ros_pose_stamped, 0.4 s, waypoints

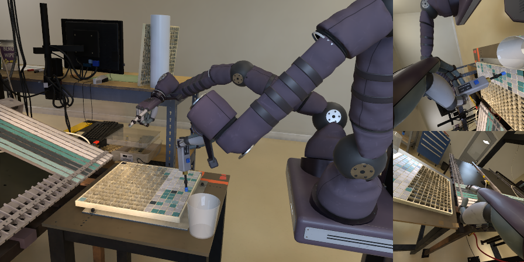R 766 -230 125, 9 23 -97, 34 91 24, 0, tips 26 84 93, 27 159 110, 5 31 67, -8 30 61, -22 30 56. L 492 194 244, 71 -45 -53, 56 83 4, 23, tips 16 -22 139, 25 -60 141, 6 -59 141, -9 -36 58, -23 -35 52. Camera 307 973 526, 19 -94 -29, -98 -21 5
right_pose: {position: {x: 0.7656, y: -0.2302, z: 0.1252}, orientation: {x: 0.177, y: 0.977, z: 0.119, w: 0.022}}
right_gripper: {position: 0.0000}
right_thumb: {thumb_x: 0.0264, thumb_y: 0.0840, thumb_z: 0.0934}
right_index: {index_x: 0.0269, index_y: 0.1594, index_z: 0.1102}
right_middle: {middle_x: 0.0054, middle_y: 0.0313, middle_z: 0.0670}
right_ring: {ring_x: -0.0083, ring_y: 0.0299, ring_z: 0.0610}
right_little: {little_x: -0.0218, little_y: 0.0302, little_z: 0.0563}
left_pose: {position: {x: 0.4918, y: 0.1937, z: 0.2437}, orientation: {x: 0.263, y: 0.835, z: -0.125, w: 0.467}}
left_gripper: {position: 0.0228}
left_thumb: {thumb_x: 0.0156, thumb_y: -0.0217, thumb_z: 0.1395}
left_index: {index_x: 0.0247, index_y: -0.0596, index_z: 0.1409}
left_middle: {middle_x: 0.0059, middle_y: -0.0595, middle_z: 0.1406}
left_ring: {ring_x: -0.0090, ring_y: -0.0365, ring_z: 0.0579}
left_little: {little_x: -0.0233, little_y: -0.0353, little_z: 0.0517}

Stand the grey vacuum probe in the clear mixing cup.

right_pose: {position: {x: 0.7653, y: -0.2303, z: 0.1252}, orientation: {x: 0.177, y: 0.977, z: 0.119, w: 0.023}}
right_thumb: {thumb_x: 0.0264, thumb_y: 0.0830, thumb_z: 0.0920}
right_ring: {ring_x: -0.0083, ring_y: 0.0299, ring_z: 0.0609}
right_little: {little_x: -0.0219, little_y: 0.0302, little_z: 0.0562}
left_pose: {position: {x: 0.4429, y: 0.1961, z: 0.2385}, orientation: {x: 0.321, y: 0.824, z: -0.160, w: 0.438}}
left_gripper: {position: 0.0078}
left_thumb: {thumb_x: 0.0166, thumb_y: -0.0397, thumb_z: 0.1355}
left_index: {index_x: 0.0234, index_y: -0.0518, index_z: 0.1380}
left_middle: {middle_x: 0.0055, middle_y: -0.0518, middle_z: 0.1370}
left_little: {little_x: -0.0233, little_y: -0.0354, little_z: 0.0516}
